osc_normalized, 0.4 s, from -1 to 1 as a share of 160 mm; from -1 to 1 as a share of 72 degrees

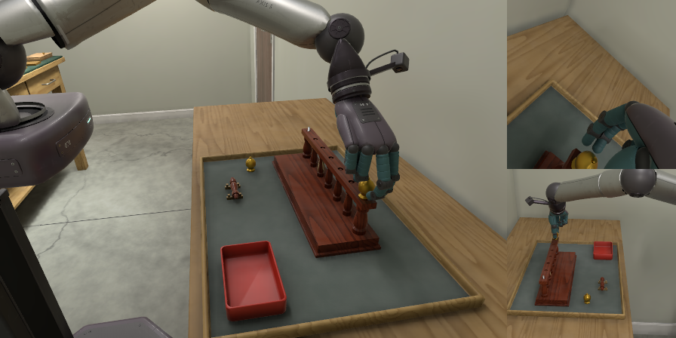R 642 -155 990, 0 2 -100, 10 -99 -2, 37, tips 15 21 124, 24 73 126, 6 72 125, -10 40 66, -22 39 59. Base. Camera 393 -567 1265, 13 87 -48, 99 -16 -2

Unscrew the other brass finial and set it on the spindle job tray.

[0.000, -0.011, 0.001, -0.008, 0.000, -0.519, 0.48, 0.009, 0.053, -0.006, 0.000, -0.039, -0.006, 0.000, -0.030, -0.006, 0.000, 0.000, 0.000, 0.000, 0.000, 0.000, 0.000, 0.000, 0.000]
